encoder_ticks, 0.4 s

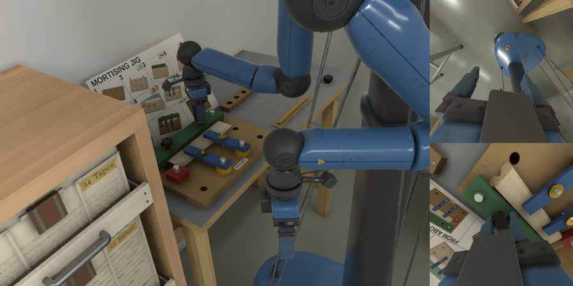R joints 23 -6 111 0 -105 135, 373 -337 880, 0 0 -100, -38 92 0, 36. L joints 0 -51 145 0 -94 0, 139 216 925, 0 0 -100, 0 -100 0, 94. Torso joints 756. Base. Camera 180 807 1596, 11 -81 -58, -99 -6 -11
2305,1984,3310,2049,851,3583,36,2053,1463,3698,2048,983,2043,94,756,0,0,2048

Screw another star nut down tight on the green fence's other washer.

2302,1984,3309,2048,852,3925,51,2058,1464,3697,2048,983,2038,94,756,0,0,2048
